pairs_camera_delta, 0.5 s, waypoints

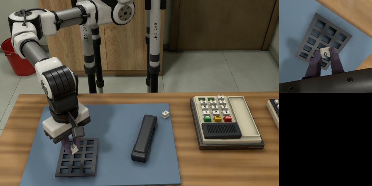R -184 148 834, 0 77 64, -70 45 -55, 19. Base. Camera 725, 0 -77 -64

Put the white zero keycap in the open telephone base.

position x=+169 y=-74 z=+61 rotation rx=+0.1 ry=+13.2 rz=+11.0 grip=-4 | base forward=+0 left=+0 turn_left=+0.0
